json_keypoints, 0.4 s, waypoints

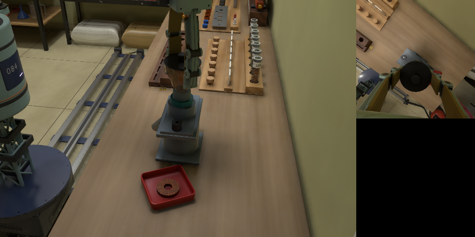R 831 -315 246, 0 0 -100, 52 -86 0, 88. Camera 940 -1075 637, -13 81 -57, 99 16 1
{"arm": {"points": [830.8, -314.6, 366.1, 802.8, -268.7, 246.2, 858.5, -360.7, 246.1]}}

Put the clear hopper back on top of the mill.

{"arm": {"points": [831.0, -314.7, 352.2, 804.4, -271.2, 232.3, 857.2, -358.4, 232.2]}}
